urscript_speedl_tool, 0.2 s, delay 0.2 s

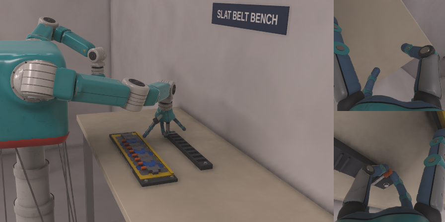R 7 561 1533, 1 98 19, -35 -17 92, 7, tips 0 -11 123, 90 0 114, 0 9 122, -91 0 113. L -316 480 1776, 1 100 0, -93 1 -36, 62, tips 0 37 123, 97 0 108, 0 -38 123, -96 0 108. Base. Camera 586, 1 29 96, 100 -3 0

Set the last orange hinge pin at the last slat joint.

speedl(in_tool([-0.002, 0.005, -0.042, 0.00, 0.00, 0.00]), a=5) # right
rq_move(255) # right
set_thumb([0.000, 0.000, 0.000]) # right
set_index([-0.006, 0.000, 0.003]) # right
set_middle([0.000, 0.000, 0.000]) # right
set_ring([0.011, 0.000, 0.006]) # right
speedl(in_tool([0.000, 0.000, 0.000, 0.00, 0.00, 0.00]), a=5) # left
rq_move(130) # left
set_thumb([0.000, 0.000, 0.000]) # left
set_index([0.000, 0.000, 0.000]) # left
set_middle([0.000, 0.000, 0.000]) # left
set_ring([0.000, 0.000, 0.000]) # left
set_base([0.000, 0.000, 0.00])
